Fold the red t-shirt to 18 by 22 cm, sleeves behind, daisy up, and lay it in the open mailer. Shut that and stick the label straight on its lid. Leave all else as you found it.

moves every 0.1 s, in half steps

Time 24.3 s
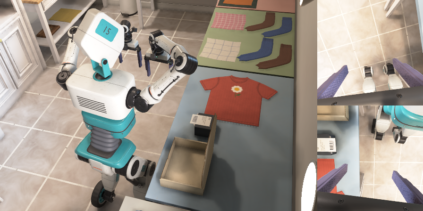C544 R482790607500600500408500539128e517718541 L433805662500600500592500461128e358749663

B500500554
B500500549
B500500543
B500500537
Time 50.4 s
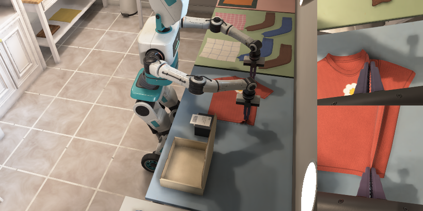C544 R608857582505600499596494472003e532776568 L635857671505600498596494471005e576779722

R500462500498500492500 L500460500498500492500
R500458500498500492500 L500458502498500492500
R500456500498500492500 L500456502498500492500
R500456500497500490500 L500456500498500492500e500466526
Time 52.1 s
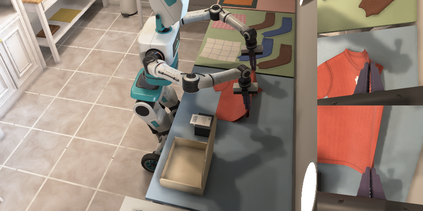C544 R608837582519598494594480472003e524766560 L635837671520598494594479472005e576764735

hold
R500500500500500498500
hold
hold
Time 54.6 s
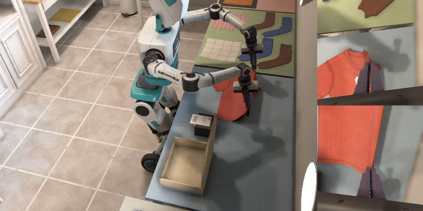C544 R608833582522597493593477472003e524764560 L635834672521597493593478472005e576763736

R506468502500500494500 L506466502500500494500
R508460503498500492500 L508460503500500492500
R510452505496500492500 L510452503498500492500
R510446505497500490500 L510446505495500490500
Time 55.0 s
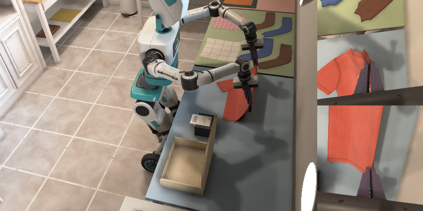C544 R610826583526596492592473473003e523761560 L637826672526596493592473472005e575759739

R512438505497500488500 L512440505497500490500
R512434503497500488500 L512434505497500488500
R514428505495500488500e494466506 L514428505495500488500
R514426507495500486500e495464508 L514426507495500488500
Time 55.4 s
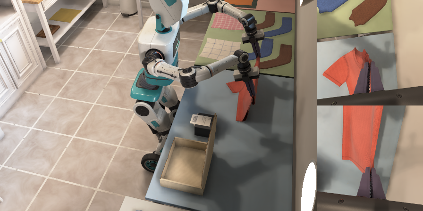C544 R613813584534594490590465473003e521755561 L639813673534594490590465473005e573753742

R514424507495500486500 L514426507497500486500
R514426505495500486500 L514426507497500486500
R514426505495500486500 L514426505497500486500
R514430505497500488500 L514430507495500488500
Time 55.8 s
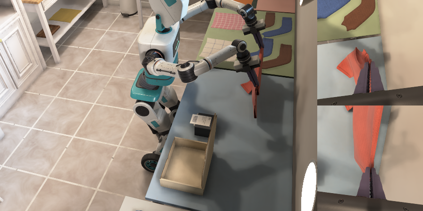C544 R616794585544589487585454475003e520749562 L643794675544589487585454474005e571747745

R512436505497500490500 L512436505495500490500
R512444505497500490500 L512444505497500490500
R510450503495500490500 L510452503499500490500
R508458503497500490500 L508456503498500492500e490478503
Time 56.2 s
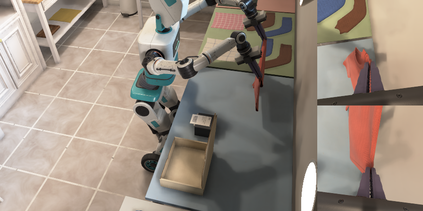C544 R618783586550585485582448476003e520745565 L645783676550585485582448475005e569743746

R506464504498502492500 L506464502498500494500
R506470502498500494500 L506470502498500494500
R506474502498500496500 L504476502500500494500
R504480502500500496500 L504478502500500496500
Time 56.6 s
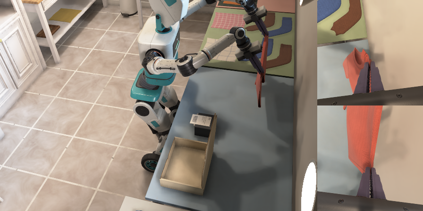C544 R620775587554583484579444477003e520742566 L647775677554583484579444476005e568739746

R502488502
L500496500
hold
hold
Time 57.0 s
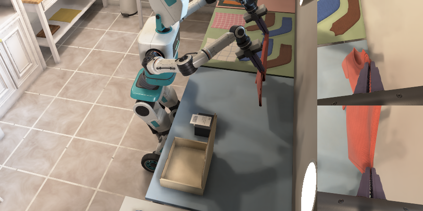C544 R620773587555582484578443476003e520742566 L647773677555582484579443476005e567739746

hold
hold
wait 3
R494504500 L496506502
R488510503 L490510503
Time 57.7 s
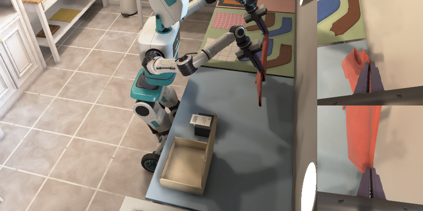C544 R620773587555582484579443476003e519742566 L647774677555582484579443476005e567739746

R486512505500500502500 L486512505
R486514505 L484512505500500502500
R484514503500500502500 L484514505
R482516503500500502500 L484516505500500502500
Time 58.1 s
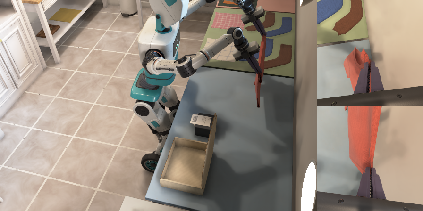C544 R617776588554583484579444477003e518743564 L643776678554583484579444476005e567740749

R482516505 L482516507500500502500
R482518507500500502500 L480518507
R478520507 L480520507502500504500
R476522507502500504500 L478522507
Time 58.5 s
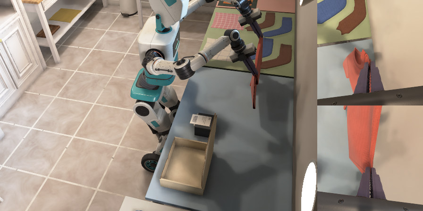C544 R612780590553583484580445476003e516744561 L639780679553584484580445476005e567741753

R476524507 L474524506500500504500
R474524508 L472526508
R471526510500500504500 L471528510500500504500
R469530510e485502489 L469530510502500504500
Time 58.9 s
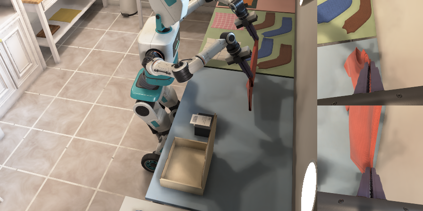C544 R606786591551585485581447476003e513746558 L633786681551585484581447476005e566742758

R467534510502500504500 L467534510502500504500
R465534510502500504500 L465536512502500504500
R461536510502500506500 L463536512500500506500
R461540512500500506500 L461538512500500506500
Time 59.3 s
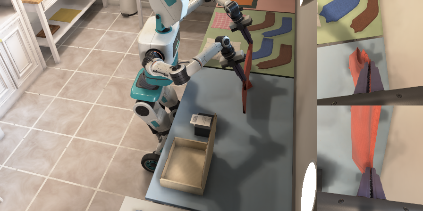C544 R599793594549586486583449475003e510748555 L626794683548586485583449475005e565744762

R459544513502500508500 L459542513502500508500
R455544513502500508500 L457544515502500508500
R453546513502500508500 L455546515502500508500
R453548515502500508500 L453548515503500510500e495506516
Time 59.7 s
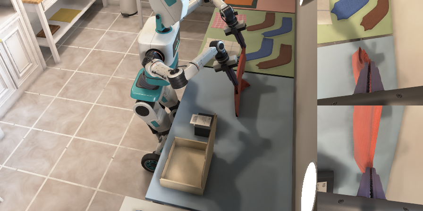C544 R589803596544589487585454475003e507751552 L616803686544589486585454474005e564747767

R453550515503500510500 L451550515505500510500
R451550515503500510500 L451550515505500510500
R451550515503500510500 L451552515503500510500
R451552515503500510500e490510493 L451552515503500510500
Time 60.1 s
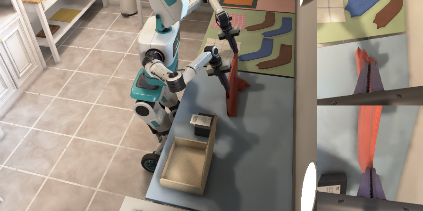C544 R578814600538592488588460474003e504755550 L605814689538592489588461473005e564750770

R451552515503500510500 L451550517503500510500
R451548515503500510500 L451550517503500510500
R451550515505500510500 L451550515503500510500
R451550515505500510500 L451550513503500510500
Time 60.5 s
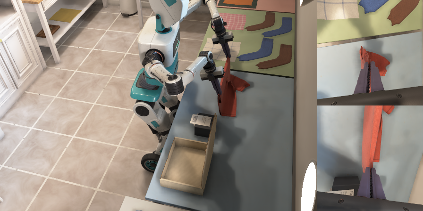C544 R568825603532594491590467473003e503758548 L594826693531594490590467473005e563754773

R451548515503500510500 L453548515505500510500e500508506
R453544513503500512500 L455544515505500510500
R455542513503500512500 L455542513503500510500
R457542513503500510500 L455544515503500512500
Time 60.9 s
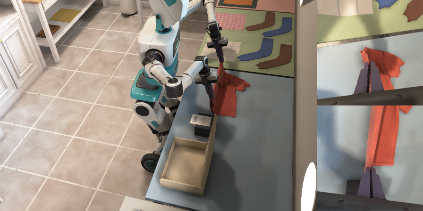C544 R557836606525597493593474472003e502761547 L584836696525597493592474472005e564757774

R459540515503500510500 L459540515503500512500
R461538512505500510500 L461538512503500510500
R463536512505500510500e500508498 L463536510502500508500
R465534510503500510500 L465534510502500508500
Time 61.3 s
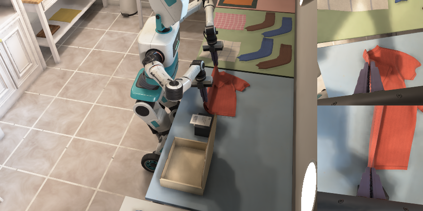C544 R548844609518598495594481472003e502764547 L575844698518598494594481472005e564760775

R467532510502500508500 L469532510502500508500
R469530510502500508500 L471530510502500508500
R472526508502500508500 L473526510502500508500
R474524508502500508500 L473524510502500508500
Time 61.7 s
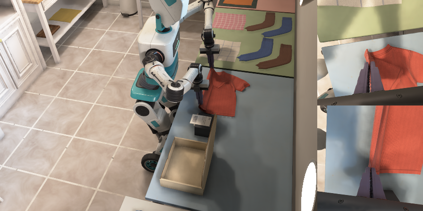C544 R542850610513599496595487472003e503767547 L569850700513599496595487471005e565763775

R476524507502500506500 L474522508502500506500
R476522507500500506500 L478522505502500504500
R478518505500500506500 L480520505502500504500
R482516505502500504500 L482516507500500506500
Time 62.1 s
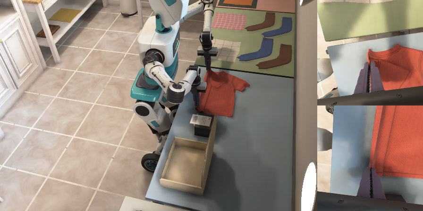C544 R537855612508600497595492471003e504770547 L564856702508600498595491471005e566766775

R482516505502500504500 L482514505500500506500e500502500
R484516505502500504500 L484516505
R486514505500500504500 L486514505502500502500
R486512505500500504500 L486512505502500504500
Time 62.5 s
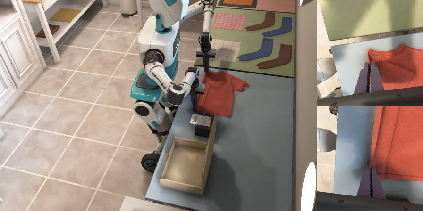C544 R533859613505600498596494471003e504772547 L560859703505600498596494471005e566767775

R486512503500500504500 L486512505
R488510503502500504500 L488510503500500504500
R494506502 L492506502
hold
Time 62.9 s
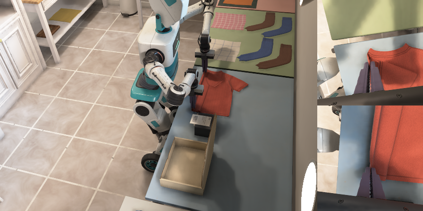C544 R531861614503600499596497471003e504773547 L558861704503600499596497471005e566768775

hold
hold
R496500500 L498500500
R494500502500500502500 L496500500502500502500
R490500503500500506500 L492500502502500504500
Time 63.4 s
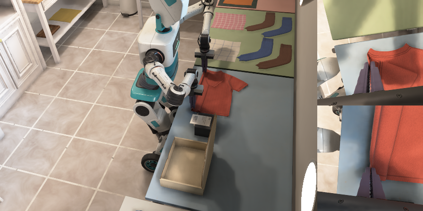C544 R530861614503600499596497471003e504773547 L557861704502600499596498471005e566768774

R488500503502500506500 L488500505502500506500
R488500503502500506500 L486500505502500506500
R486500505502500506500e502494502 L486500503502500506500
R490500505500500506500 L490500503
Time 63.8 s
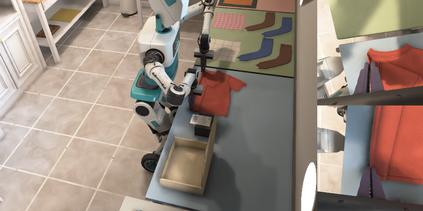C544 R528861615498600501596502471003e504772547 L555861704498600501596502471005e566769774

R492500502500500504510 L494500502500500504500
R496500500500500502504 L496500502
R496500500502500502507 L496500502500500502506
R496500502 L494500502502500502500
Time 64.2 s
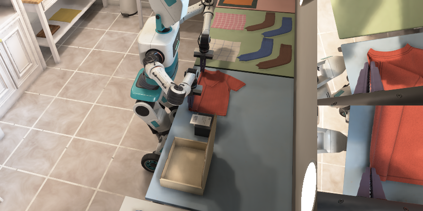C544 R527861615496600501596504471005e504772547 L553861705496600501596504471005e566769775

R494500502500500504515 L494500502502500504515
R492500502500500504500 L494500502
R492500502500500504507 L492498502500500504507
R492500502502500504500 L490498503500500504500
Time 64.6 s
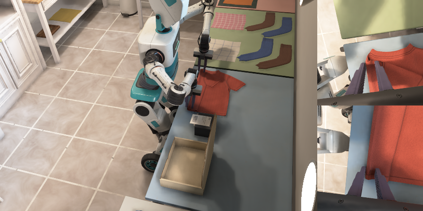C544 R525861616494600502596506471027e505772547 L552861706494600502596507471027e566769775

R494500502502500504503 L494500502500500504503
R494498500 L496500500
R494498500500500502500 L496500500502500502500
R492500502500500502500 L490498503502500502500
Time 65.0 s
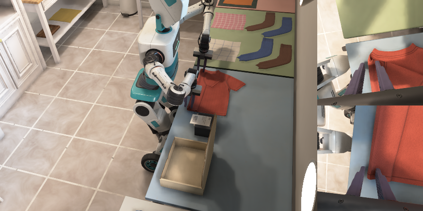C544 R524861616492600503595509471030e504772547 L551861706491600503595509471030e566769775

R488498505500500504500 L486498505500500504500
R482494505502500506500 L484494505500500506500
R482488505502500508500 L484488505502500508500
R488476503 L488476503502500504500e498482502
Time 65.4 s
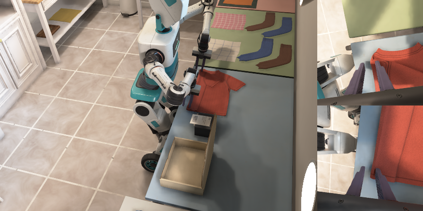C544 R520859617488599504595513471030e504772546 L547859707487599504595513471030e566769775

R498466502500500500500 L496466502e494478504
R500466500500500498500 L500466502500500498500e493478508
R500472500 L500472500
R500484500 L500484498
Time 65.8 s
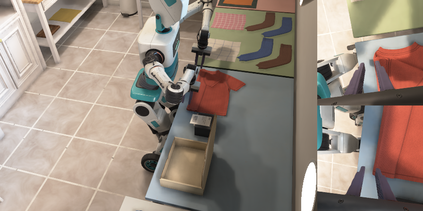C544 R520852617488599504595512471030e502769546 L547852707488599504595512471030e564764776

hold
hold
R508498498 L508498496
R514494495500500498500 L515494491500500498500
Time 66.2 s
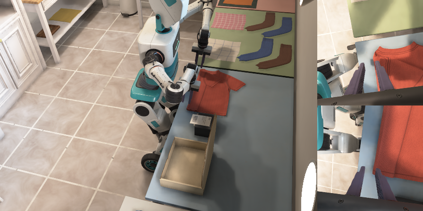C544 R520852617488599504595513471030e502769546 L547852707488599504595513471030e564764776

R518492495 L521490487
R520492493498500498500 L523490487
R524492493 L527490484498500498500
R527492490500500498500 L531490480
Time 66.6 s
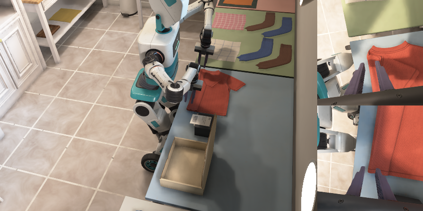C544 R525850616489599503595511471030e502768546 L553849704489599503595511471030e565763774

R531492490500500496500 L537490478500500498500
R537492488e506486506 L542490473500500496500
R543492487498500498500e510488503 L550488471
R545492485498500496500e508494503 L556490468498500496500
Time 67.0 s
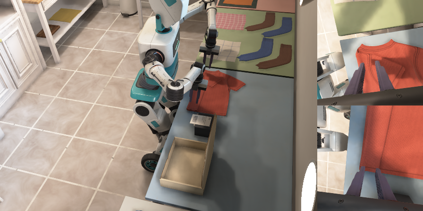C544 R533848613491600502595509471030e503766547 L562847698491600503595509471030e568762769

R549494485500500496500e506496502 L558492464498500496500
R553496485500500494500 L562494462500500494500
R555498483 L568496462500500494500
R557500482498500496500 L570500460498500496500
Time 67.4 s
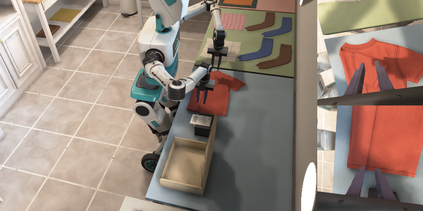C544 R543847610494600502596506471030e506766548 L574846691494600502596507471030e571761761

R557504482498500496500 L570504460498500496500
R555508483 L568510462498500496503
R553512483500500496500 L568514462498500496500e511506457
R553516483 L566516462498500496500
